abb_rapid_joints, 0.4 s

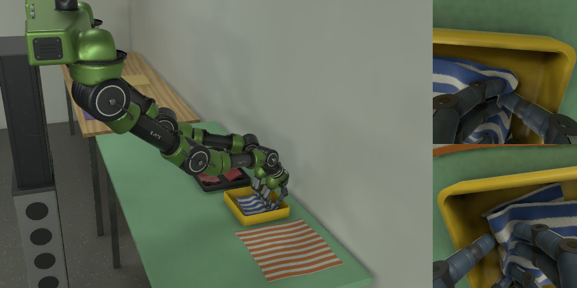R joints -17 42 38 -8 -42 -157, 729 -18 37, -4 12 -99, -100 0 4, 20, tips 0 -20 146, 12 17 147, -12 17 146. L joints -13 39 41 -4 -41 -161, 728 54 26, -3 -13 -99, 100 1 -4, 0, tips 0 5 143, 12 -9 145, -12 -7 146. Torso joints 722. Base. Camera -41 -1378 1014, 33 84 -43, 94 -35 3
T_ROB_R: MoveAbsJ [-16.8,41.7,38.3,-7.6,-41.9,-156.9], vmax, fine, tool0;
T_ROB_R: g_MoveTo 19.9;
T_ROB_R: Set_thumb [0.0,-19.7,145.9];
T_ROB_R: Set_index [11.5,17.4,146.8];
T_ROB_R: Set_middle [-11.5,17.3,146.5];
T_ROB_L: MoveAbsJ [-13.4,39.4,40.5,-4.5,-41.4,-161.2], vmax, fine, tool0;
T_ROB_L: g_MoveTo 0.0;
T_ROB_L: Set_thumb [0.0,4.5,142.9];
T_ROB_L: Set_index [11.5,-8.6,144.9];
T_ROB_L: Set_middle [-11.5,-7.1,145.6];
Set_torso [722.3];
Set_base [0.0,0.0,0.0];

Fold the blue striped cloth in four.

T_ROB_R: MoveAbsJ [-16.7,41.4,39.8,-7.3,-43.1,-157.3], vmax, fine, tool0;
T_ROB_R: g_MoveTo 18.9;
T_ROB_R: Set_thumb [0.0,-18.4,145.7];
T_ROB_R: Set_index [11.5,18.1,146.7];
T_ROB_R: Set_middle [-11.5,18.0,146.6];
T_ROB_L: MoveAbsJ [-13.4,39.4,40.4,-4.5,-41.3,-161.2], vmax, fine, tool0;
T_ROB_L: Set_thumb [0.0,-4.6,138.3];
T_ROB_L: Set_index [11.5,-1.1,142.0];
T_ROB_L: Set_middle [-11.5,2.2,141.3];
